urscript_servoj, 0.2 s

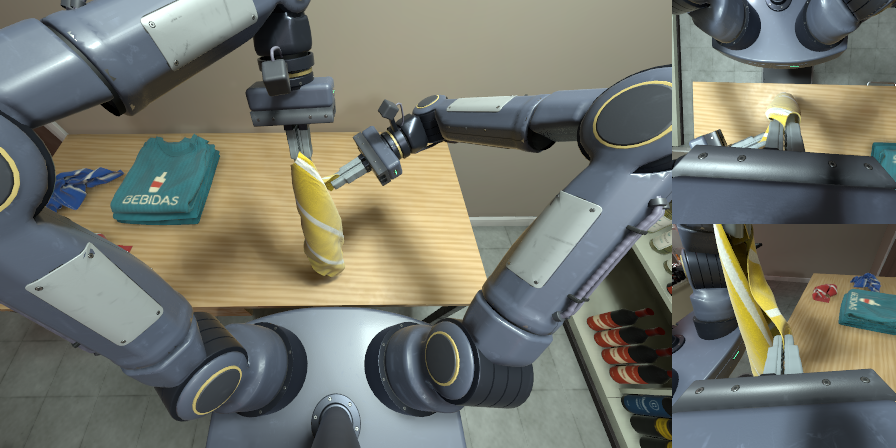R joints 4 34 12 98 40 75 -121, 395 -2 1145, -38 85 -37, 92 40 -1, 2. L joints -36 20 -3 81 0 104 -147, 335 50 1258, -35 -8 -93, 4 99 -10, 2. Torso joints 594. Base. Head 0 60. Camera 39 0 1591, 49 0 -87, 0 -100 0
servoj([0.0660, 0.5889, 0.2150, 1.7185, 0.7036, 1.3130, -2.1069]) # right
rq_move(251) # right
servoj([-0.6299, 0.3535, -0.0511, 1.4132, 0.0017, 1.8199, -2.5584]) # left
rq_move(251) # left
set_torso([0.594])
set_base([0.000, 0.000, 0.0000])
set_head([-0.0017, 1.0520])

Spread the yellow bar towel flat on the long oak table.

servoj([0.0475, 0.4892, 0.1896, 1.7415, 0.6571, 1.2988, -2.0333]) # right
rq_move(255) # right
servoj([-0.6232, 0.3035, -0.0457, 1.4544, 0.0064, 1.7595, -2.5802]) # left
rq_move(255) # left
set_head([-0.0004, 1.0520])
